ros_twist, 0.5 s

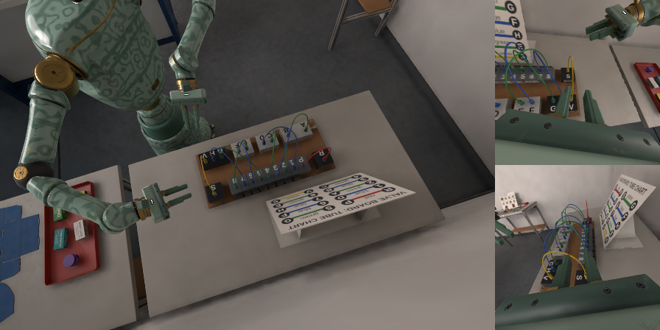R 562 -410 1066, 59 72 -36, 77 -64 0, 24. L 486 -190 1086, 30 -72 -62, -92 -40 1, 24. Base. Camera 863 -471 1801, -18 28 -94, 93 37 -7

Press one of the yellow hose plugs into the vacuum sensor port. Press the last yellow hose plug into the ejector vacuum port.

right_twist: {linear: {x: -0.004, y: -0.005, z: 0.005}, angular: {x: 0.00, y: 0.00, z: 0.00}}
right_gripper: {position: 0.024}
left_twist: {linear: {x: -0.003, y: 0.006, z: 0.005}, angular: {x: 0.00, y: 0.00, z: 0.00}}
left_gripper: {position: 0.024}
cmd_vel: {linear: {x: 0.000, y: 0.000}, angular: {z: 0.000}}
